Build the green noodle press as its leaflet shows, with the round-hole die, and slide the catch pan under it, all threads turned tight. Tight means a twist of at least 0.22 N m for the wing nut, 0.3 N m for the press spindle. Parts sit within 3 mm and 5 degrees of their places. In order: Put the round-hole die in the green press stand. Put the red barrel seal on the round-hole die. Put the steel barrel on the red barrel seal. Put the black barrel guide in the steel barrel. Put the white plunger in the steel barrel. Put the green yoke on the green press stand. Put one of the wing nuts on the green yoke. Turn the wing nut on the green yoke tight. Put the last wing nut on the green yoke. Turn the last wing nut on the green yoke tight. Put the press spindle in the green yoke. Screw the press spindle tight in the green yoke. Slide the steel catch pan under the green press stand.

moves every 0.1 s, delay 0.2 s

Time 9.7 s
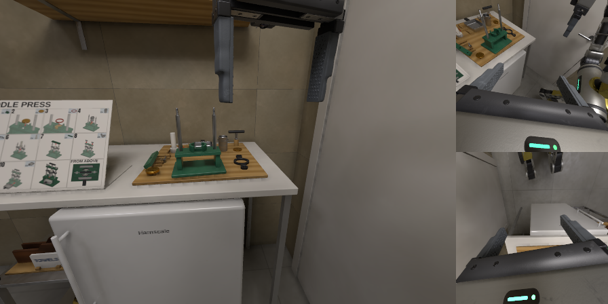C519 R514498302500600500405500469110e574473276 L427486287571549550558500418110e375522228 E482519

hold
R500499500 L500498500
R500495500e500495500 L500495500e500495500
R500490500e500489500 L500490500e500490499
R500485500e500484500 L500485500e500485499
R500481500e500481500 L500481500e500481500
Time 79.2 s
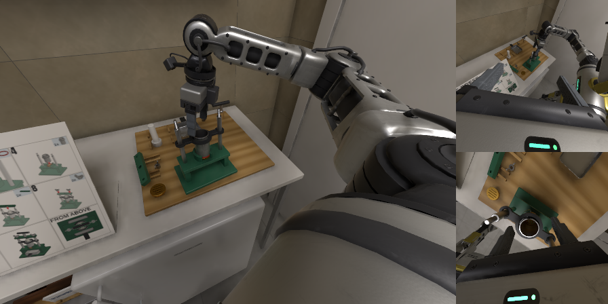C543 R476563356482598508526497597076e553528343 L408475255544549575586500449110e386512181 E458543

R468512543510505504500
R462513536505505503500
R456513526499504503500
R451513517495503504500
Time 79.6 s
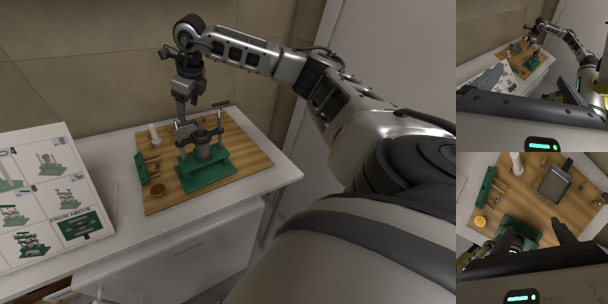C543 R463565375477595521533487594076e541529344 L408475255544549575586500450110e386512181 E458543

R448513509493503506500
R448513505494502506500
R454515503497502505500
R463518503
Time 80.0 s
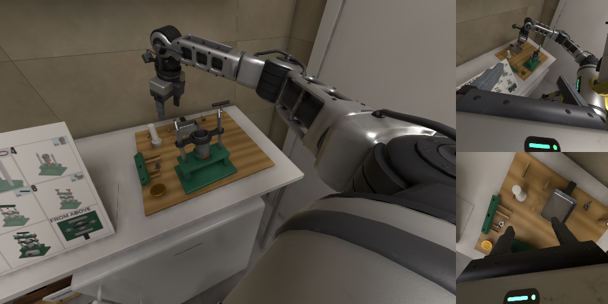C543 R443571382472595514538497593076e519531341 L408475255544549575586500450110e386512181 E458543

R476520503501501502500
R487518503
R495511502
hold
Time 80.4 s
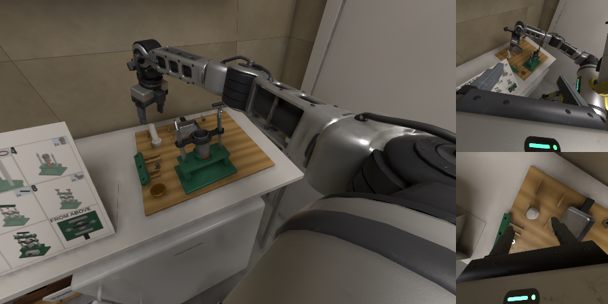C543 R429578383469594513539500592076e506533336 L408475255544549575586500450110e386512181 E458543

hold
hold
R500500500500500500474
hold
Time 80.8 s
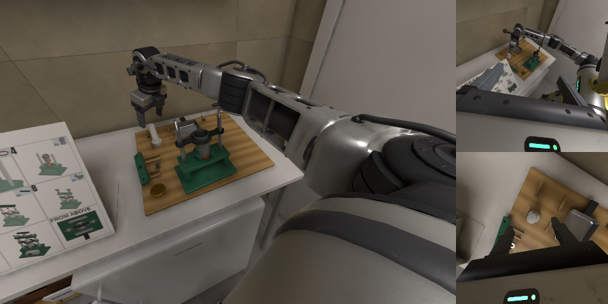C543 R428580383469594514539499592076e506533336 L408475255544549575586500449110e386512181 E458543

R500500500
hold
R499503501
R496512502500501501500
R493520503
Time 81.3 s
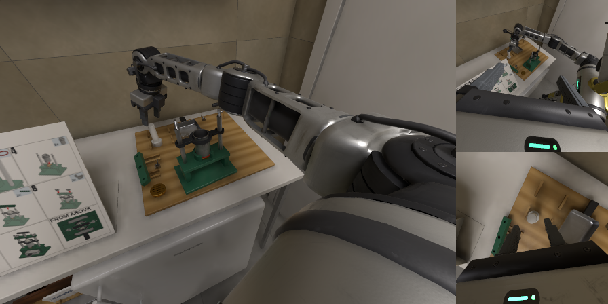C543 R428580383469594514539499592050e505533336 L408475255544549575586500449110e386512181 E458543

R493521503
R494516502
R497509501
R499503501500500500500
